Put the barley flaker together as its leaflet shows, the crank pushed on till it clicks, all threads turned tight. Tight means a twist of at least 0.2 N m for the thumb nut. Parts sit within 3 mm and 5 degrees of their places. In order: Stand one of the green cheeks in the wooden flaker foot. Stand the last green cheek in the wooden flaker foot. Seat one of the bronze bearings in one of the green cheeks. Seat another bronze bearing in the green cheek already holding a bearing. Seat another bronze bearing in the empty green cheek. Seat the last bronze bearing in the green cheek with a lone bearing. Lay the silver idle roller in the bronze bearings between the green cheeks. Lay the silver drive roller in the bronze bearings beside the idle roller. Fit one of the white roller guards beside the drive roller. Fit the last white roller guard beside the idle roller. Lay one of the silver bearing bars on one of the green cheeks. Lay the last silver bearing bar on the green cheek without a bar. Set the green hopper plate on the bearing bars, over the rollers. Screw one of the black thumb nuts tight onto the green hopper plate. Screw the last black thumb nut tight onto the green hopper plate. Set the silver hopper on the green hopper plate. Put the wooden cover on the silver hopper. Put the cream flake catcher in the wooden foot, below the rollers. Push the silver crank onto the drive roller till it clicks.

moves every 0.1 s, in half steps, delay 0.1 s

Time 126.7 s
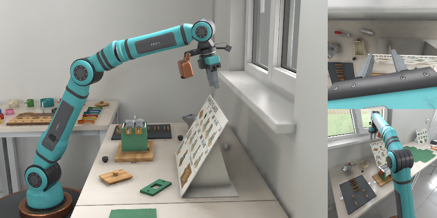C514 R549570633520598505525500403046

R494536556492422524500
R497542557490416525510
R499546552486416523500
R502550547483416520510
R508558541479416519500
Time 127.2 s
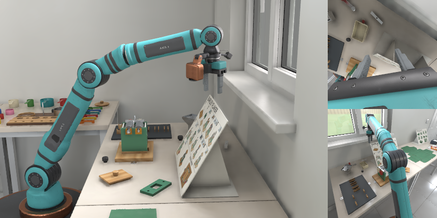C514 R548578643501600504571502430073

R511562539477416516510
R514564533475416512500
R517568531473416509510
R517568525471418504500
R517570525472418499510
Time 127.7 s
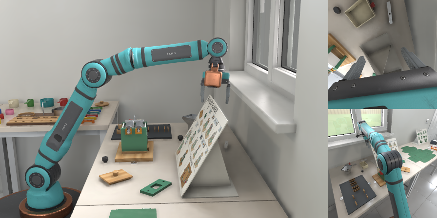C514 R552592650494599485599504484094

R516574523472418496500
R514580522474416492504
R512588522477416486500
R510594523478416482500
R510596523483416478500
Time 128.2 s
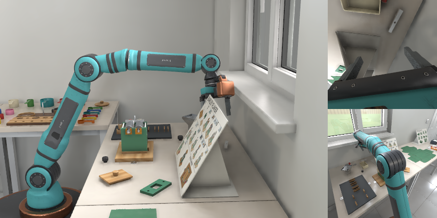C514 R555609655513594467590503543108

R516596526486416478500
R526594528490414480500
R538590530492414483500
R550576528496420487500
R553560525498430491500
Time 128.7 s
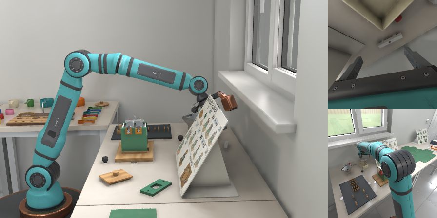C514 R561629661543587476548500588108

R540536515499452493500
hold
hold
R500496500
hold
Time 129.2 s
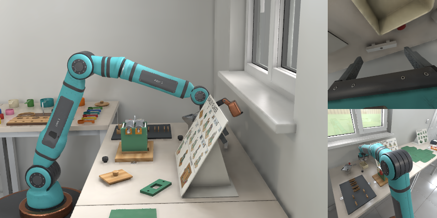C514 R567636664551585488522500597108

hold
R499512501
R497524500
R499534499
R499530499
